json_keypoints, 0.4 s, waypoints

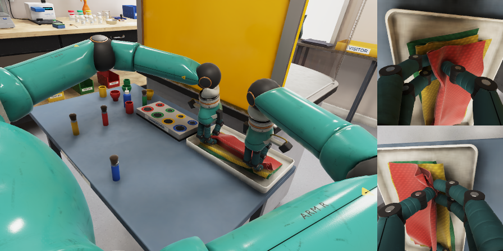R 619 -106 48, 25 -1 -97, -97 1 -25, 0, tips 0 -15 144, 12 -1 146, -12 -1 144. L 639 70 36, 25 -1 -97, 97 0 25, 1, tips 0 10 144, 12 -13 145, -12 -2 146. Base. Camera 79 -309 470, 65 57 -50, 68 -73 7
{"right": {"points": [588.3, -105.0, 163.9, 628.3, -106.6, 50.3, 608.9, -106.3, 45.3], "thumb": [0.0, -15.4, 144.4], "index": [11.5, -1.3, 146.1], "middle": [-11.5, -1.0, 144.3]}, "left": {"points": [608.8, 71.4, 152.6, 649.3, 70.2, 39.1, 628.9, 70.2, 33.8], "thumb": [0.0, 10.5, 144.4], "index": [11.5, -13.2, 144.9], "middle": [-11.5, -2.3, 145.8]}, "base": [0.0, 0.0, 0.000]}

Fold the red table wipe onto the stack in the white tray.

{"right": {"points": [590.5, -105.2, 164.7, 634.6, -107.0, 51.9, 603.0, -106.5, 44.2], "thumb": [0.0, -15.6, 145.4], "index": [11.5, 15.4, 147.0], "middle": [-11.5, 14.5, 146.8]}, "left": {"points": [610.3, 71.5, 154.2, 656.0, 70.3, 41.9, 621.8, 70.2, 33.4], "thumb": [0.0, 16.4, 145.4], "index": [11.5, -15.2, 146.9], "middle": [-11.5, -16.7, 146.6]}, "base": [0.0, -0.4, 0.000]}
